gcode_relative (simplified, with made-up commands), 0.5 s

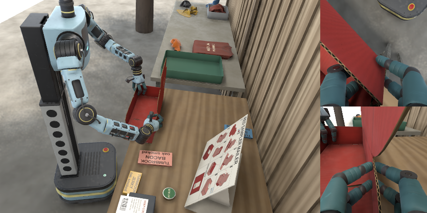R 484 -187 833, 47 85 -26, 88 -47 6, 0, tips 19 -7 128, 19 6 127, -19 5 128, -19 -8 127. L 408 102 809, 12 -23 -97, -46 85 -26, 2, tips 19 11 127, 19 -7 125, -19 -15 128, -19 13 128. Base. Camera 295 -1238 1770, 15 77 -62, 99 -14 6

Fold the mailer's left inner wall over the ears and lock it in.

T1 G91 G1 X-0.2 Y0.4 Z0.2
T2 G91 G1 X-1.4 Y1.9 Z1.1 A-1.4 B-1.0 C-3.1 S0.0
T2 M100 (index) 0.0 0.4 -0.5
T2 M100 (ring) 0.0 0.8 1.1
